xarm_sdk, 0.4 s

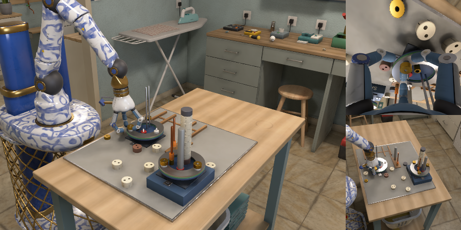R 385 111 889, 12 1 -99, 15 99 3, 39, tips 0 -26 133, 22 13 132, -27 16 135. Base. Camera 1227 -718 1538, -53 72 -45, 80 60 1
arm.set_servo_cartesian([385.1, 110.7, 888.6, 178.2, 6.6, 171.3])
arm.set_gripper_position(234)
arm.move_thumb(0.0, -25.6, 133.0)
arm.move_index(22.2, 13.3, 132.5)
arm.move_middle(-26.8, 15.7, 134.6)
base.move(0.0, 0.0, 0.0)

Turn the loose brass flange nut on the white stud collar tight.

arm.set_servo_cartesian([404.1, 102.2, 888.4, 178.2, 6.4, 171.3])
arm.set_gripper_position(206)
arm.move_thumb(0.0, -25.7, 133.0)
arm.move_index(21.9, 13.2, 132.3)
arm.move_middle(-22.5, 12.4, 132.1)
base.move(-0.1, -0.1, 0.0)
